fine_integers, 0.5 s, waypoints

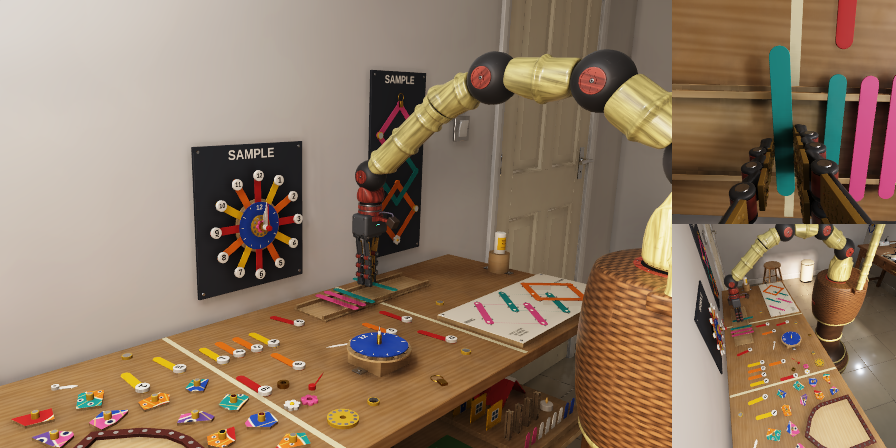R 782 98 56, 1 -1 -100, -17 99 -1, 18. Base. Camera -344 1097 527, 77 -60 -21, -62 -79 1
78239,9804,5641,-2674,31212,-149,1821,0,0,0

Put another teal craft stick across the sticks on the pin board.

65797,-6105,6027,-8594,30210,-80,1551,18,10,4
